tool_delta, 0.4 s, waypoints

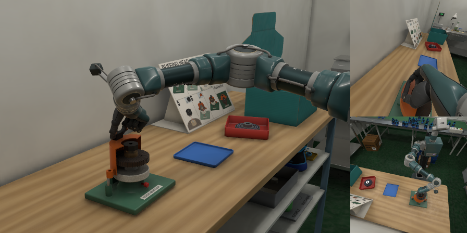R -151 366 1033, -42 88 24, 50 0 87, 15, tips 14 26 124, 15 67 125, 7 45 63, -10 43 55, -22 42 51. Base. Camera 538, 0 29 96, 100 -1 0

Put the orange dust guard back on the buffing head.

R495501509500500500485t502522493i503480493m500500500r500500500l500500500 B500500500
